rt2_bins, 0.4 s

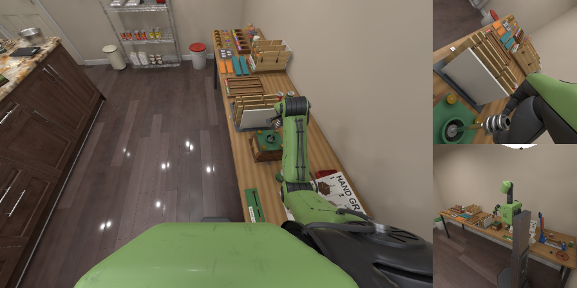R 578 -306 282, 2 -37 -93, 100 5 1, 15, tips 15 26 124, 15 66 125, 6 45 62, -10 43 56. Base. Head 0 58. Camera 119 0 802, 53 0 -85, 0 -100 0

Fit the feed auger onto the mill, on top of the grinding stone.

0 128 128 122 149 129 97 255 128 128 128 128 128 128 128 128 128 128 128 128 128 128 128 128 128
